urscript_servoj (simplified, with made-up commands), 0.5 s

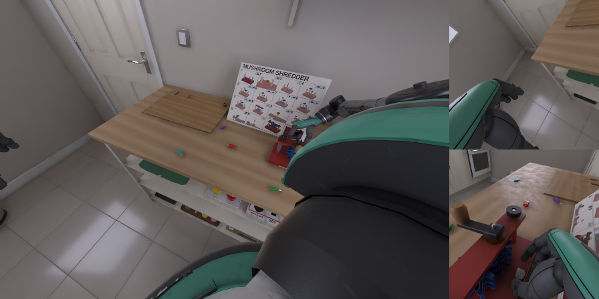R joints 40 89 -79 50 -19 84 95, 255 -591 53, -25 43 -87, 84 54 2, 18, tips 15 23 124, 15 70 125, 6 44 75, -10 40 67, -21 39 60. L joints 54 42 -30 118 45 -105 42, 486 189 280, 0 0 -100, -100 0 0, 96, tips 15 12 123, 21 -106 124, 4 -106 125, -13 -107 122, -28 -104 102. Torso joints 349. Base. Head -37 46. Camera 79 -49 526, 53 -42 -74, -60 -80 2
right: servoj([0.6956, 1.5531, -1.3775, 0.8731, -0.3235, 1.4650, 1.6613])
right: rq_move(206)
right: set_thumb([0.015, 0.023, 0.124])
right: set_index([0.015, 0.070, 0.125])
right: set_middle([0.006, 0.044, 0.075])
right: set_ring([-0.010, 0.040, 0.067])
right: set_little([-0.021, 0.039, 0.060])
left: servoj([0.9435, 0.7251, -0.5298, 2.0589, 0.7849, -1.8248, 0.7297])
left: rq_move(0)
left: set_thumb([0.015, 0.012, 0.123])
left: set_index([0.021, -0.106, 0.124])
left: set_middle([0.004, -0.106, 0.125])
left: set_ring([-0.013, -0.107, 0.122])
left: set_little([-0.028, -0.104, 0.102])
set_torso([0.349])
set_base([0.000, 0.000, 0.0000])
set_head([-0.6471, 0.8020])

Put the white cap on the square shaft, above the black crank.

right: servoj([0.6863, 1.5235, -1.3813, 0.8375, -0.3218, 1.4720, 1.6407])
right: rq_move(205)
right: set_middle([0.006, 0.044, 0.074])
right: set_ring([-0.010, 0.039, 0.066])
set_head([-0.6486, 0.7996])
